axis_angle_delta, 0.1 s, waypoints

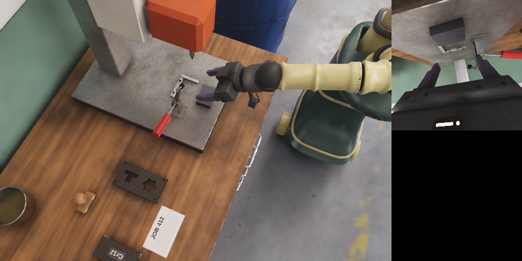R 449 -534 124, 3 -77 -64, 100 4 0, 84. Camera 930 -352 961, -36 -16 -92, -40 92 -1

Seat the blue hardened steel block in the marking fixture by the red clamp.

position: -0.2 0.2 -2.6; rotation: 0.03 0.07 -1.00 2.9; gripper: 9.2
